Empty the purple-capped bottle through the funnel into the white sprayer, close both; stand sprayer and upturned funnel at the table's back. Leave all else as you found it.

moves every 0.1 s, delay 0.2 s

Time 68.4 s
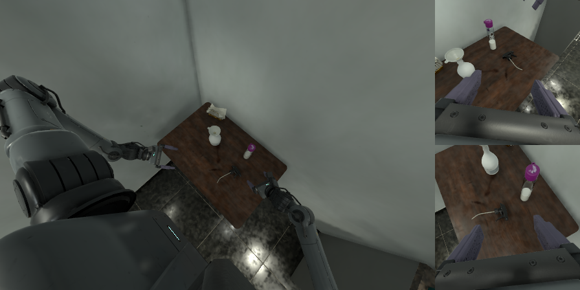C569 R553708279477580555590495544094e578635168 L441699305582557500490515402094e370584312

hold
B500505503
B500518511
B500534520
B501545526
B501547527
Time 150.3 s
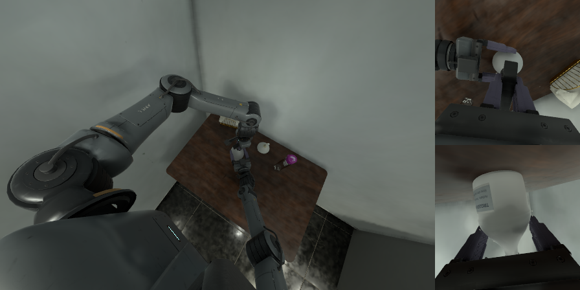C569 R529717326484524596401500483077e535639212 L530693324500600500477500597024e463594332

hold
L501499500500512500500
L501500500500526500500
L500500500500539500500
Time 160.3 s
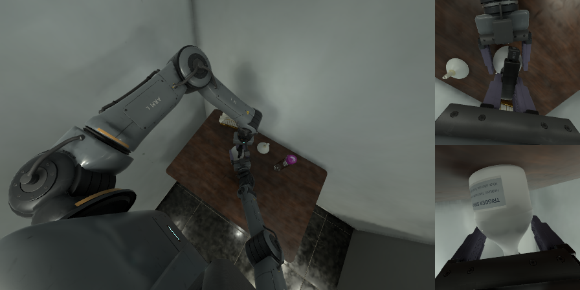C568 R529717326484524596401500483094e534639213 L530694324500600500401500513024e479570329

R500500498
R503496487
R505493473
R507491464
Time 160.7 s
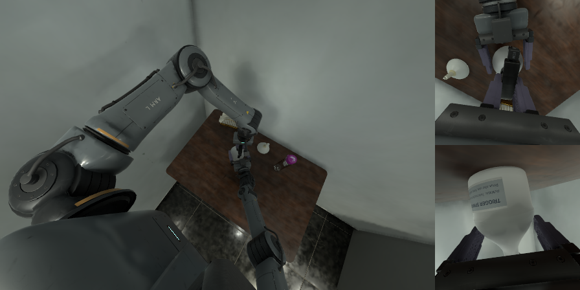C569 R530716325484524596401500483094e539640208 L530694324500600500401500514024e479570329

R505490466 L500500499
R503492473500500500500e526498472 L499490500
R502494479499500500500 L501479502500498500500
R502495483497501499500 L510475513500491500500
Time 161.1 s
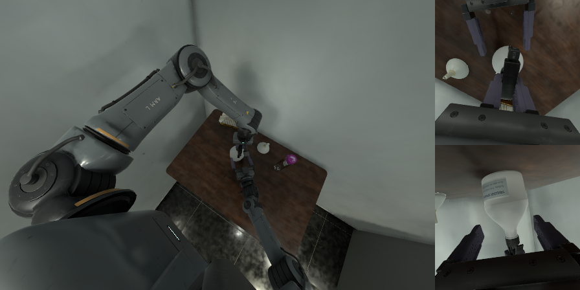C569 R532713310484525595401500483094e554641191 L530693323500600500401500514024e479569330

R502497483496501499500 L518478523500483500500
R502499482495501499500 L524486531500478500500
R502499482494501499500 L526492538500475500500
R502498482494502498500 L526497540501474500500
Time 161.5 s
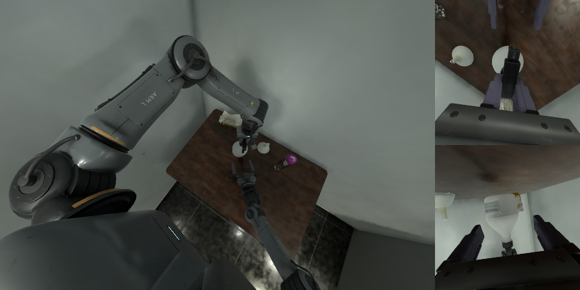C569 R533711302486531594401501485094e561639183 L536684332500600499400499491024e479566329

R502498482494502498500 L523500540501475500500
R501499481493501498500 L518507535501479499500
R501498481493502498500 L513513529501483499500
R502498481493502498500 L507516517501489500500
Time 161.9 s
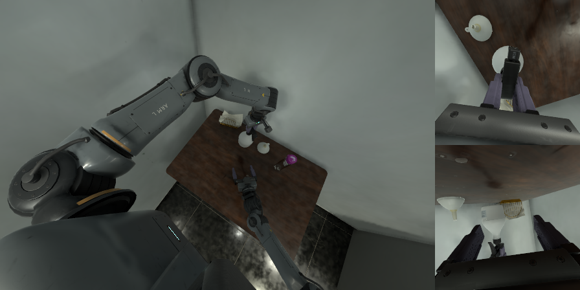C569 R533710294489541591401502487094e566636176 L546685349500600499410499456024e488576322

R501499481493502498500 L503515506
R502498483493502498500 L501515502
R501498485494501498500 L500513502
R501499491497501499500 L500508501
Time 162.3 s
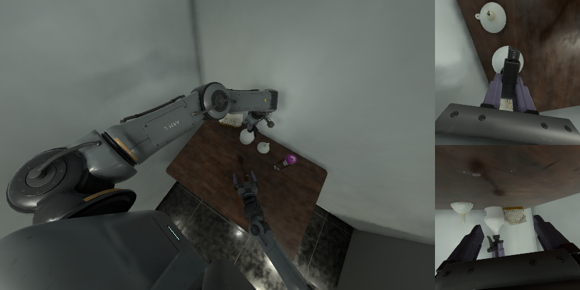C569 R534709286493551586401504490094e570634170 L548692353500600500415500448024e492586315

hold
hold
hold
hold
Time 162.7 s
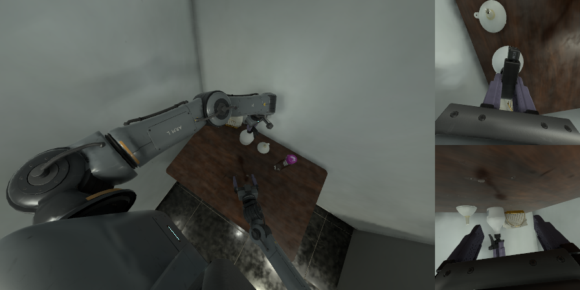C569 R534709283495553585401504491094e571633168 L548694353500600500415500448024e493588313

hold
L500500501500500500536
hold
L500500500
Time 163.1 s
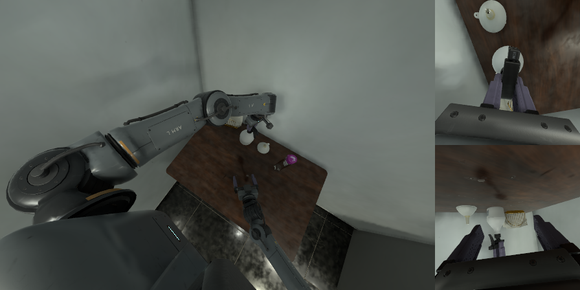C569 R534709283495553585401504491094e571633168 L548694353500600499415500448024e493589313

hold
hold
hold
hold
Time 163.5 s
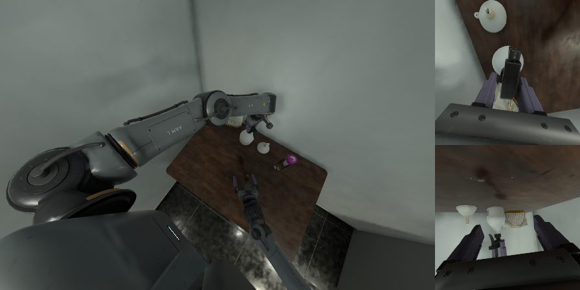C569 R534709283495553585401504491094e571633168 L548694353500600500415500448054e493588313

hold
L500492500
L500477500
L499463499
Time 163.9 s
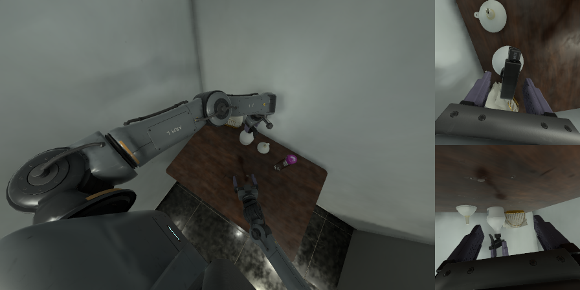C569 R534709283495553585401504491094e571633168 L548693353500600500415500448060e493587314

L498457494500500501500
L496458486501499502500
L495461479502499502500
L495466478502500502500
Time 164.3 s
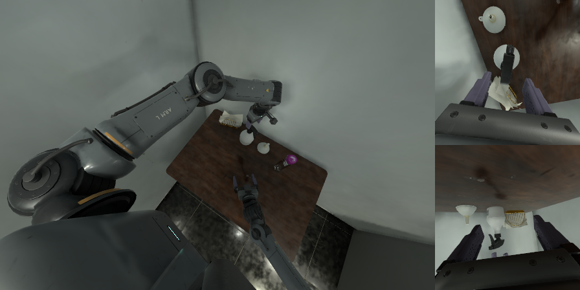C568 R534709283495553585401504491094e571633168 L548676350499600501415500447060e487570323

L496472483501500501500
L497482489501500500500
L498493496
hold
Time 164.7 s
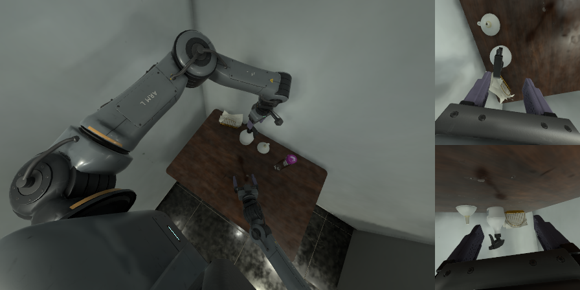C569 R534709283495553585401504491094e571633168 L546663343498600504415501447060e482559327

hold
hold
L500500500
hold
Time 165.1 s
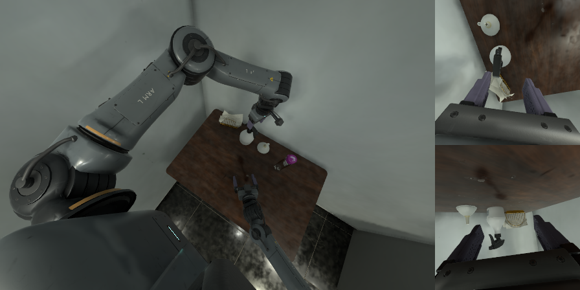C569 R534709283495553585401504491094e571633168 L546663343498600504415500447060e482559327

hold
hold
hold
hold
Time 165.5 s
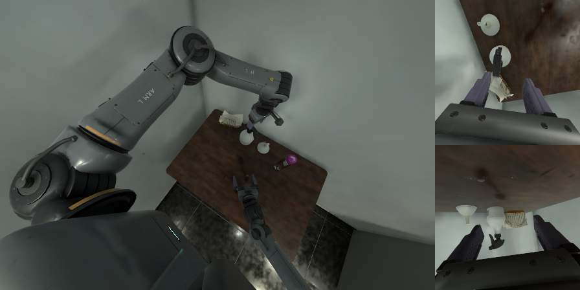C569 R534709283495553585401504491094e571633168 L546663343498600504415500447060e482559327

hold
hold
hold
hold
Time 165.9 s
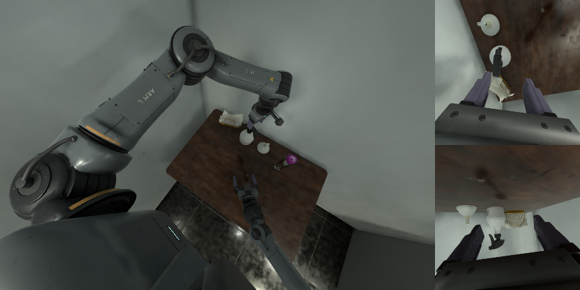C569 R534709283495553585401504491094e571633168 L546663343498600504415500447060e482559327

hold
hold
hold
hold
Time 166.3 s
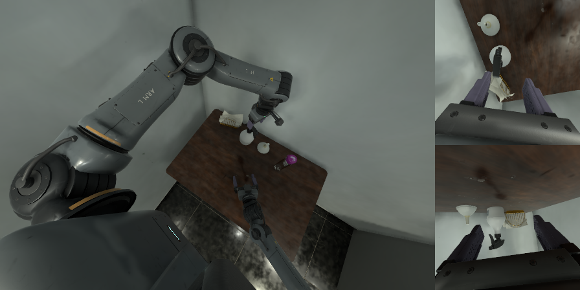C569 R534709283495553585401504491094e571633168 L546663343498600504415500447060e482559327

done
